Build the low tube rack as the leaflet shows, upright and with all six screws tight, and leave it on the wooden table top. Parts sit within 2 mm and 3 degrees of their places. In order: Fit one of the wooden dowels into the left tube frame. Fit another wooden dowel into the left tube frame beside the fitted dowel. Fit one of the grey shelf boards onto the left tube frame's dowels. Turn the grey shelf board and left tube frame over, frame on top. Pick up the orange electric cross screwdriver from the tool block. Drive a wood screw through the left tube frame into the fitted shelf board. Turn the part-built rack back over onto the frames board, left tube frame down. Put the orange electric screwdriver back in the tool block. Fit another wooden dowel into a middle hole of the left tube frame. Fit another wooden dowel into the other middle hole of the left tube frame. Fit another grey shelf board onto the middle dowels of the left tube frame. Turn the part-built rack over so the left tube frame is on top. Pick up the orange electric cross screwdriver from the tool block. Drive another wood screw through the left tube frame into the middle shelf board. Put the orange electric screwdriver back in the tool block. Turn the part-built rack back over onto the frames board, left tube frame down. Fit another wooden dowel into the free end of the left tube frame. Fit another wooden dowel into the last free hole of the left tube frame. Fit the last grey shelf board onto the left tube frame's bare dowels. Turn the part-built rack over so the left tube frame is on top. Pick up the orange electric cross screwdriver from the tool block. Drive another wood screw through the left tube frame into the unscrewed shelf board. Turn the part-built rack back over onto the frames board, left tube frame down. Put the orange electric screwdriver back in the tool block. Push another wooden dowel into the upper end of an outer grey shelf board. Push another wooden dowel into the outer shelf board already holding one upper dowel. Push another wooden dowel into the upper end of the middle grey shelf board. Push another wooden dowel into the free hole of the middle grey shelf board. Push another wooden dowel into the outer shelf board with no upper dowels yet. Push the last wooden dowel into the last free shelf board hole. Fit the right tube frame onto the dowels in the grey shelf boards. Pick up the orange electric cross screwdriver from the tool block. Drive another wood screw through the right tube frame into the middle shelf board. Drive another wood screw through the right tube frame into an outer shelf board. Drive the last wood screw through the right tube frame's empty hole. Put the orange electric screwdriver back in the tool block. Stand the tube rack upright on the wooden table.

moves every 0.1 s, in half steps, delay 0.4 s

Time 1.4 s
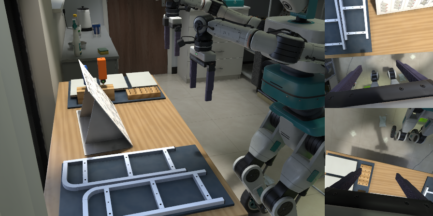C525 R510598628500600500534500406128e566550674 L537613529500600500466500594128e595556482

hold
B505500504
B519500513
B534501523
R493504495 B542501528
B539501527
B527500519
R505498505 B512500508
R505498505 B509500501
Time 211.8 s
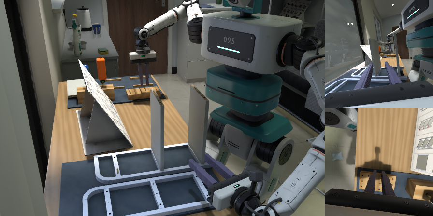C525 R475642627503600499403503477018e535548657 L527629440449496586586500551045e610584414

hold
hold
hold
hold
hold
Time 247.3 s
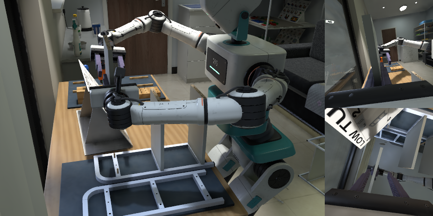C525 R457584499522520405595518526065e491559618 L457579480473500596596501527012e551574414

R545526529487494561500 L500578500
R544526525487494561500 L500582500
R543526520487492561500 L502582500498500498500
R541526518487492561500 L502578500
R540526514487492561500 L500570500
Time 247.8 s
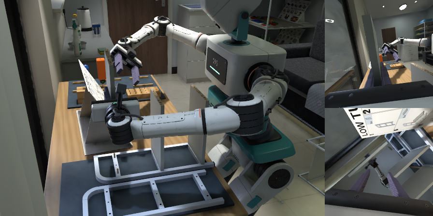C525 R470590510515515402568570522065e497568639 L458592480473500596596501527012e550579414

R539528509489492561500 L500558500e488518508
R535528507489492559500 L500542500
R534528504489492559500 L500530500
R531530500489494561500 L500518500
R527532495489494561500e506536503 L500508500
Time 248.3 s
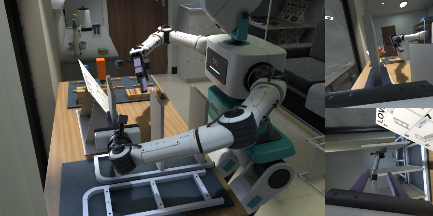C525 R482598515514511402516598513065e502581649 L458613480473500596596500527012e547589415

R524534492489494561500
R521536486489496561500 L500500500
R516540481489496561500
R509544475489498561500
R502550468489502561500
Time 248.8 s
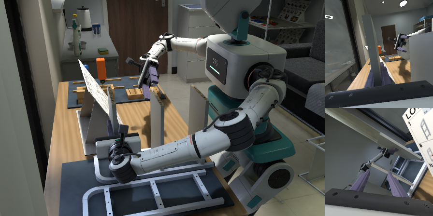C525 R490606515514509401459591502065e505592652 L458620480473500596596500527012e546592416

R495554460489504559500
R486558455487506557500
R485552459489506547500
R487540469494506531500
R492524480497504518500
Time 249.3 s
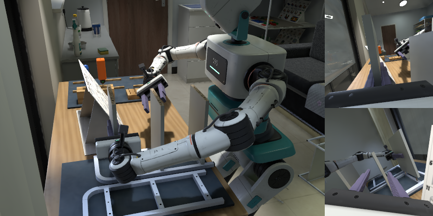C525 R493619508511505401415552494065e505607648 L458620480473501596596500527012e546592416

R496510491499502508500
hold
hold
hold
hold
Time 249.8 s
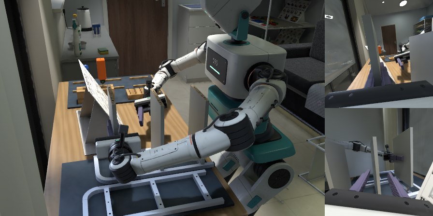C525 R489629499505501400403522495065e507625639 L458620480473501596596500527012e546592416

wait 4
L500502502498500500500
L499504504
L497508506496498499500
L497512507494498499500
L499510506496500499500
L500510502
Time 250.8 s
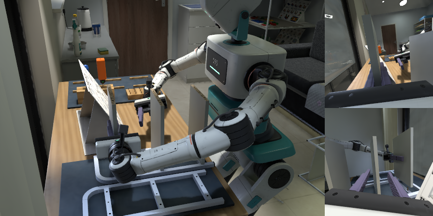C525 R489629499505501400403522495065e507625639 L458620480473501596596500527012e546591416

L500512500498500498500
L500510500
L500512500
L500514498
L500514498
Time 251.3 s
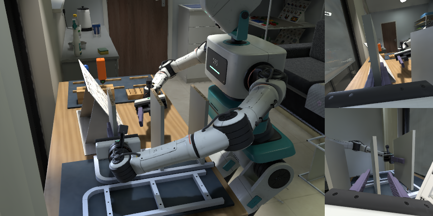C525 R489629499505501400403522495065e507625639 L457623481473504596596500527012e545592417

L500516498
hold
hold
hold
hold
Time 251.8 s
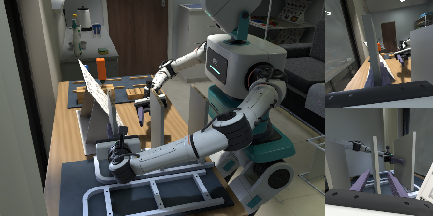C525 R490629499505501400402522495065e507625639 L457624481473505596596500527012e544592417

hold
L500518498
L500522498
L500530498
L500536498
L500542498
L500550498
L500552498
L500554498
hold
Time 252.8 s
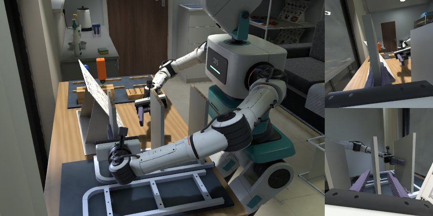C525 R490629499505501400402522495065e507625639 L457625481473505596596500527012e544593417

L500548498
L500538498
L500530498
L500524498
L500520498
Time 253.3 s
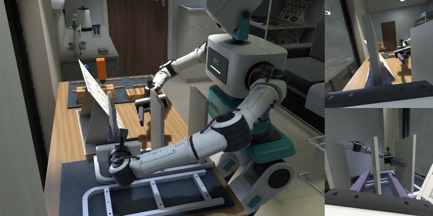C525 R490629499505501400402521495065e507625639 L457626481473505596596500527012e543594418

hold
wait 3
L500518498
hold
hold
L498502500500500500500
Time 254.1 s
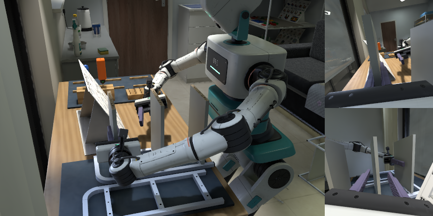C525 R490629499505501400402522495065e507625639 L457626481473505596596500527012e544594417

hold
hold
hold
L500500500
hold
hold
hold
L500500500500500500533
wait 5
L500502498
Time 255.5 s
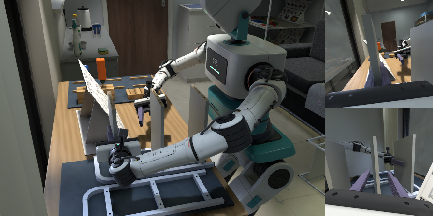C525 R489629499505501400403522495065e507625639 L457626481473505596596500527012e544594417

L501508494
L505510487
L507498473
L510484459500498500500
L516478448
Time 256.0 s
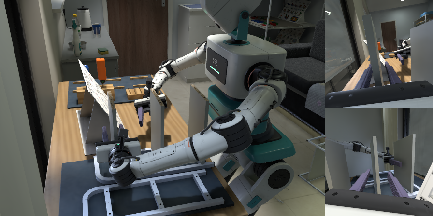C525 R489629499505501400403522495065e507625639 L457627481473505596596500527045e544594417

L518476438
L519476432
L519478432
L518478438
L516480446
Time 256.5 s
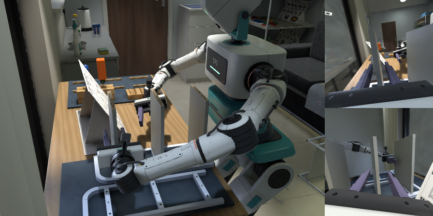C525 R489629499505501400403522495065e507625639 L460624470472505596596500528045e548593415

L512486459
L507492475
L504496491
hold
hold
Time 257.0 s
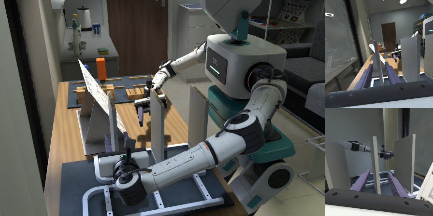C525 R489629499505501400403522495065e507625639 L465618453472505596596500528045e551592413

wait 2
R500498500
R500488500e498486500 L500490500e495484503
R500474500e498472500 L500472500e495468503
R500458500e498460502 L500458500e498460500
R500450500e496452501 L500452500e502456498
R500450500e496452501 L500450500e502456498
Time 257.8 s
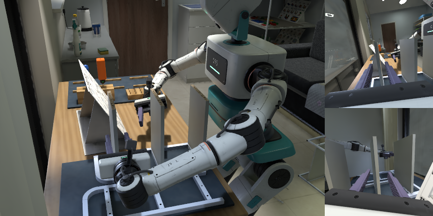C525 R489629499505501400403522495065e507625639 L466617451473505596596500528045e551592413

R500460500e500460500 L500460500e500460500
R500464500e502462500 L500464500e498462502
R500466500e502464498 L500464500e498462502
R500476500e504472499 L500474500e495468503
Re504488499
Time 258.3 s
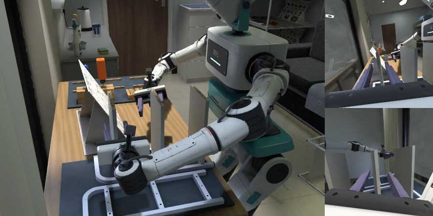C525 R489618499505501400403522495065e506614639 L466606451473505596596500527045e551581413

hold
hold
hold
R500498500
B500500503
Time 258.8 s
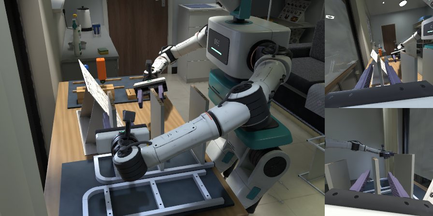C525 R489611499505501400403522495065e506606639 L466598451473505596596500527045e550572413

B500500514
B500500531
L503500496 B500500547
R502500498 B500500554
R502500498 B500500551
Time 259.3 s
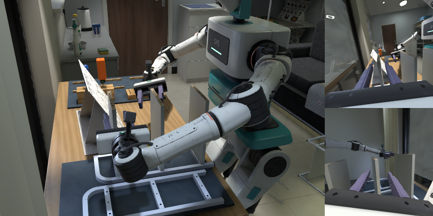C525 R490611498506501400403522494065e506606638 L466599450472505596596500528045e551572413

B500500540
B500500523
R498500502
L497500504
hold
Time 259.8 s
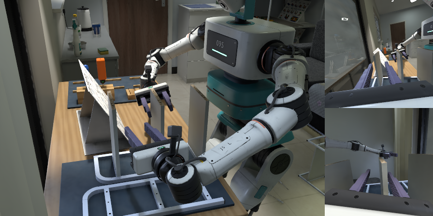C525 R499611482523501403405522477065e491606624 L485599430455505589589500545045e573572409

hold
hold
R492490513503502505500 L506512513500502500500
R481478527509502508500 L513526529502506500500
R466464549514504513500 L521544549502510500500
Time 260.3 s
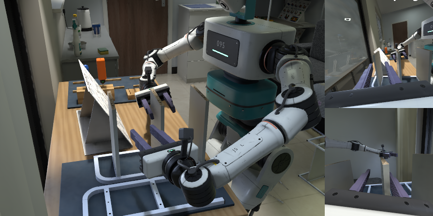C525 R501611480526501403406522475065e488606620 L487599428453505588588500547045e578572409

R457452569519504518500 L528560566502512500500
R453448587523504519500 L534570578504514501500
R454450595523502517500 L538574580504516503500
R453454601524500515500 L536574578502516502500
R454460605526500515500 L533566571502516500500
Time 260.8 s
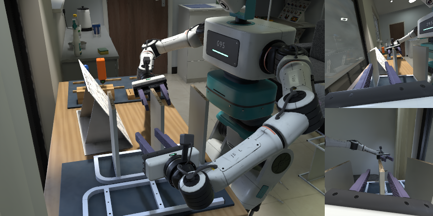C525 R495605488523510403404516479065e485595626 L491606436458504591591500542045e580574408

R455466608526498513500 L525550553502512500500
R455470610526496511500 L516532536502508500500e491510506
R455476612526496511500 L507516518e493500503
R454480614528496511500
R452484615528496511500
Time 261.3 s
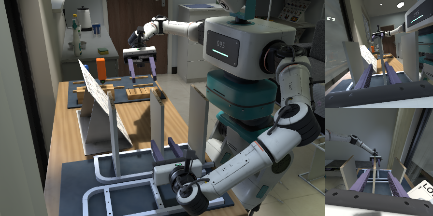C525 R482592515517535408401505484065e494569647 L500625457472500596596500528045e580582409

R450488615530496512500
R448494616530496512500
R444498616530498512500
R442502615532498512500
R440506615534498513500e488484488
